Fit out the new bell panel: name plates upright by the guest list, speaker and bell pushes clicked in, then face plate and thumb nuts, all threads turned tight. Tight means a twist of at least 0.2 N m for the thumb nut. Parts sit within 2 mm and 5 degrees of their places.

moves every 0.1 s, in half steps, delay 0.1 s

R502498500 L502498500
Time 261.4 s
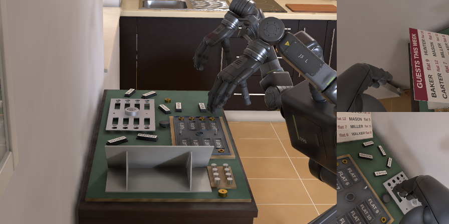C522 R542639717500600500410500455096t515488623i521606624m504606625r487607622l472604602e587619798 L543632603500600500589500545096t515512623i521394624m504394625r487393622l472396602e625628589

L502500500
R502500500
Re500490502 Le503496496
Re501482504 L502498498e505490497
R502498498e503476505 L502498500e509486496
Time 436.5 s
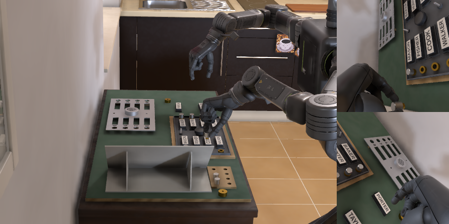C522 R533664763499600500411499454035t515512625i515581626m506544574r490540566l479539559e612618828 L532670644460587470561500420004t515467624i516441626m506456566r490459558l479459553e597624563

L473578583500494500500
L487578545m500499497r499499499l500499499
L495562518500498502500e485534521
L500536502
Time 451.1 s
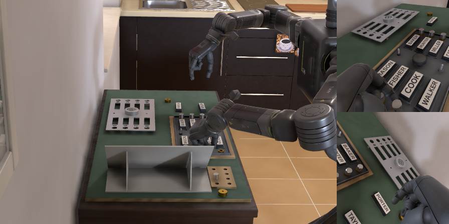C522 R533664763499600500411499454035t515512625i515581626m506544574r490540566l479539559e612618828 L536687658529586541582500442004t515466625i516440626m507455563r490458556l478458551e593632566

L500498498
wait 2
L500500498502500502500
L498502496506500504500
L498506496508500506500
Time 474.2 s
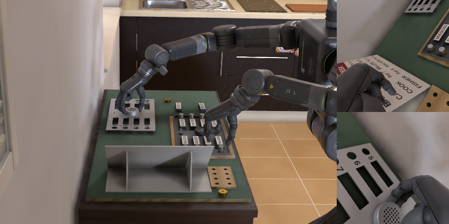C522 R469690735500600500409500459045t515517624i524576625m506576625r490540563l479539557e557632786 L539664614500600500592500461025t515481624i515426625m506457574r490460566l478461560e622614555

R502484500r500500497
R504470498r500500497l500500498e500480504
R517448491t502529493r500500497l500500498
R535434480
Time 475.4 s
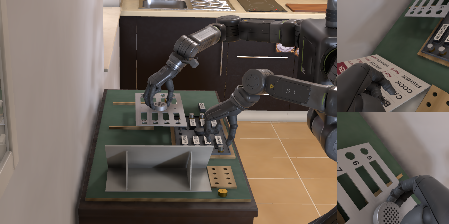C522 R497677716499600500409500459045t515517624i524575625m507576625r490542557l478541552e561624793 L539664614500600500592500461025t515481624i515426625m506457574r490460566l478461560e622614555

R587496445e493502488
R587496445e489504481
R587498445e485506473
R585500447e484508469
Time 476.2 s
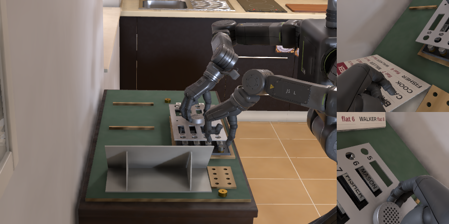C522 R528680694499600500409500459045t515517624i524575625m507576625r490542556l478542551e556627785 L539664614500600500592500461025t515481624i515426625m506457574r490460566l478461560e622614555

R510516497e498510494
R504510500e500508500
R502504502e500504500
hold
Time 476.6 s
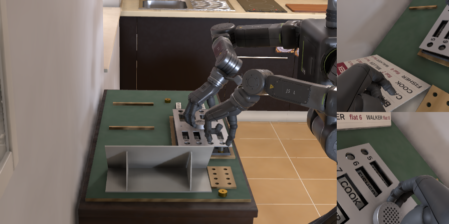C522 R530683692500600500409500459045t515517624i524575625m507576625r490542556l478542551e556630782 L539664614500600500592500461025t515481624i515426625m506457574r490460566l478461560e622614555

hold
hold
hold
R500496502498504500500
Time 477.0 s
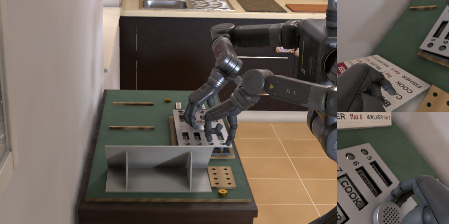C522 R531683692500600500409500459045t515517624i524575625m507576625r490542556l478542551e556630782 L539664614500600500592500461025t515481624i515426625m506457574r490460566l478461560e622614555

R500500500
R502504500
R502506502
R502508502t504529492r500501500
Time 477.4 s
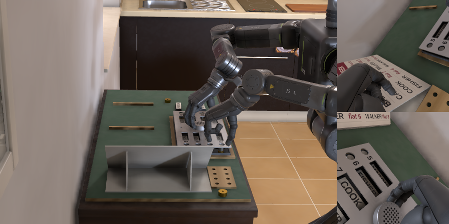C522 R530684692500600500408500460045t515517624i524575625m507576625r490542556l478542551e556631782 L539664614500600500592500461025t515481624i515426625m506457574r490460566l478461560e622614555

R500508504
R500506504
R502502504
R504500502500502500500
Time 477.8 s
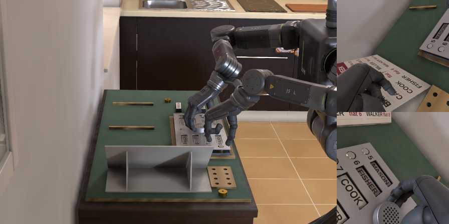C522 R530686692500600500408500460044t516517624i524576625m507576625r490543556l478542551e556632782 L539664614500600500592500461025t515481624i515426625m506457574r490460566l478461560e622614555

R506498500
R504498498500498500500
R502498498500498500500
R498498498500502500500
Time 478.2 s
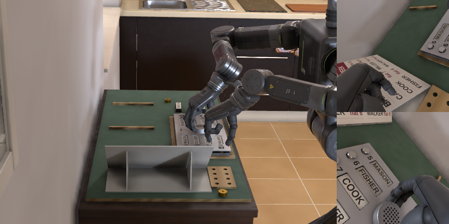C522 R531687692500600500408500460044t516517624i524576625m507576625r490543556l478542551e556633782 L539664614500600500592500461025t515481624i515426625m506457574r490460566l478461560e622614555

R498500500500504500500
R500504502500502500500
R502506504
R504502502500498500500
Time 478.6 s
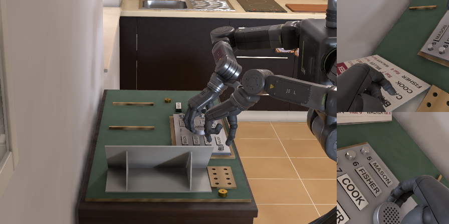C522 R530688692500600500408500461044t516517624i524576625m507576625r490543556l478542551e556633781 L539664614500600500592500461025t515481624i515426625m506457574r490460566l478461560e622614555

R502498502
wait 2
R502498502t502518497i498491499m499491498
Rt500503500i500498500m500498500
Rt500499500i500501500m500501500
Rt500499500i500501500m500501500
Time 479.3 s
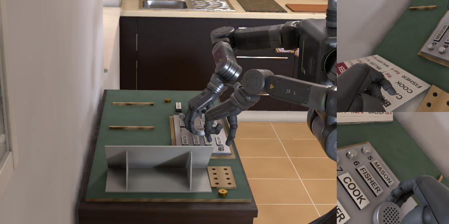C522 R530689692500600500408500460047t515515624i524576625m506577625r490543556l478542551e556634782 L539664614500600500592500461025t515481624i515426625m506457574r490460566l478461560e622614555

Rt500499500i500502500m500502500
Rt500498500i500502500m500502500
Rt500496500i500505500m500505500r500499502l500499502
Rt500497500i500503500m500503500r500497504l500499503
Rt500499500m500501500r500498507l501497504
Rl501499505
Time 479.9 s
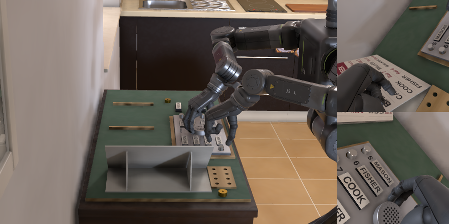C522 R531689692500600500408500460056t515511624i524581625m507582625r490542558l478541552e556634782 L539664614500600500592500461025t515481624i515426625m506457574r490460566l478461560e622614555

R500496502t500501500r500500504
R500490502i499500500l500500503
R500482502r500500502
R502474502r500500502l500500502
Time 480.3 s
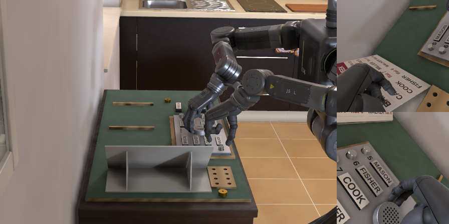C522 R530688692500600500408500460055t515512624i524581625m507581625r490541564l479539557e556634782 L539664614500600500592500461025t515481624i515426625m506457574r490460566l478461560e622614555

R502472502e496480500
R502482502
R502492502
hold
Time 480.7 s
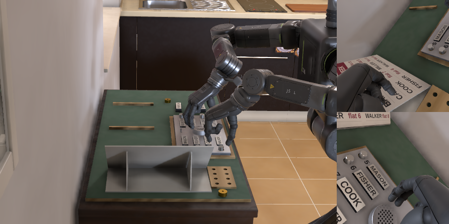C522 R530684692500600500408500460055t515512624i523582625m507581625r490541566l478539559e555631782 L539664614500600500592500461025t515481624i515426625m506457574r490460566l478461560e622614555

hold
R500482504500498500500t500502500i500498500m500498500
R497468512500492500500t500503500i500499500
R485460545500476500500t500512499i500494500m500494499r500500498l501500499
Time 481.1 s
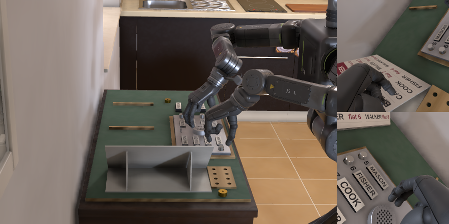C522 R530682692500600500409500459053t515513624i523581625m507580625r490541566l478539559e555630782 L539664614500600500592500461025t515481624i515426625m506457574r490460566l478461560e622614555

R473466583500460500500t500502500i500499500m500499500r500499500l501500500
R459476616498448500500t500512499i500493500m500494499r500500499l500500499
R457488626498444500500t500496500i501500500m500501500r500500501l500500501e580470611
R457496626498446500500
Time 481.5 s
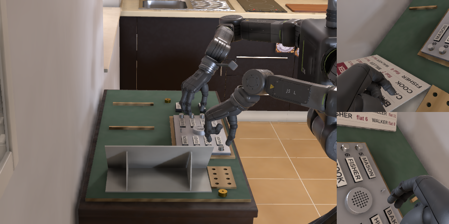C522 R525676709501600500423501436040t515521624i523576625m506576625r490540565l479539559e564625798 L539664614500600500592500461025t515481624i515426625m506457574r490460566l478461560e622614555

R459498616500448502500i500503500
R460498614500448502500
R460500614500446500500
R459500620500444500500
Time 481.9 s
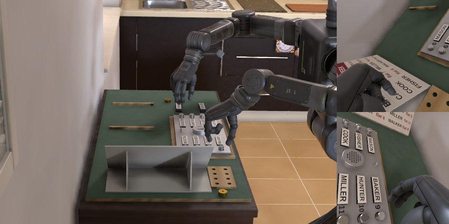C522 R517676732500600500450500413047t515516624i524578625m507578625r490540566l479539560e577622812 L539664614500600500592500461025t515481624i515426625m506457574r490460566l478461560e622614555

R459500624500442500500
R457500628500440500500
R457502626500440500500e471506476
R457516620500442500500e458506462
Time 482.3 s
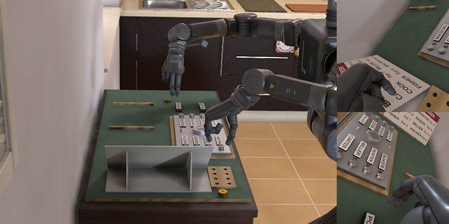C522 R509676757500600500486500401048t515516624i524578625m507578625r490540566l479539560e580625813 L539664614500600500592500461025t515481624i515426625m506457574r490460566l478461560e622614555

R462536604502444500500e447510447
R474550577502452500500
R488550541502466500500
R497538516502480500500
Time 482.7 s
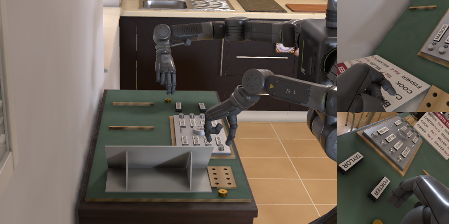C522 R503682775500600499517499402048t515516624i524578625m507578625r490540566l479539560e570627805 L539664614500600500592500461025t515481624i515426625m506457574r490460566l478461560e622614555

R500524502
R502512500
hold
R502500500
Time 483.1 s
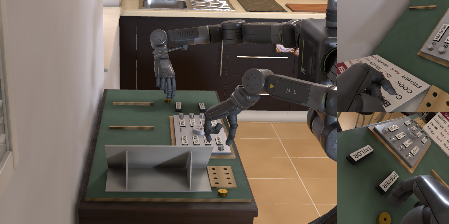C522 R503688777500600499526499403048t515516624i524578625m507578625r490540566l479539560e567630801 L539664614500600500592500461025t515481624i515426625m506457574r490460566l478461560e622614555

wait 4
R500498498
hold
hold
hold
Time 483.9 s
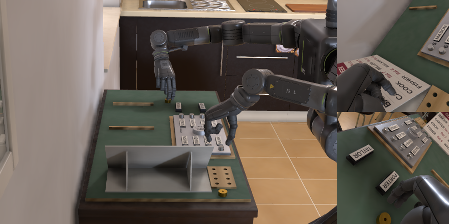C522 R502689777500600500526500403048t515516624i524578625m507578625r490540566l479539560e567630801 L539664614500600500592500461025t515481624i515426625m506457574r490460566l478461560e622614555

R502510502t500503501i500497500m500498501
R502520504t500505501i500495500m500496501
R502522502502500502500t500505500i500495500m500495500
R502514502t500505500i500495500m500494500
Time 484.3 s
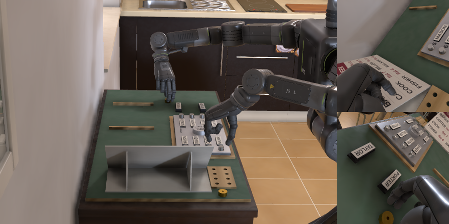C522 R502691777500600500526500403042t515519625i524575625m506575626r490540566l479539560e567631800 L539664614500600500592500461025t515481624i515426625m506457574r490460566l478461560e622614555

Rt500505500i500495500m500494500
Ri500495500m500495500
Rt500504500i500495500m500494500
Rt499505500i500495500m500494500
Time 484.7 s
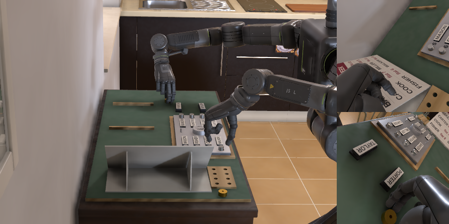C522 R503693777499600500526501403030t516524625i524569625m506569625r490540566l479539560e567631800 L539664614500600500592500461025t515481624i515426625m506457574r490460566l478461560e622614555

Rt499505500i500495500m500495500
Rt500505500i500495500m500494500
Rt500505500i500495500m500494500
Rt500500499i500495500m500499500
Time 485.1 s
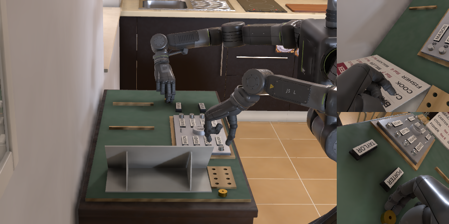C522 R503693777499600500526501403020t515528625i524563626m507563626r490540566l479539560e567631800 L539664614500600500592500461025t515481624i515426625m506457574r490460566l478461560e622614555

Rt500500499i500494500m500500499
R502496500t500507498i500499499m500496498
R502482498t501512498i499498499m499493498r500500498l500500498
R502464494t501513497r500500497
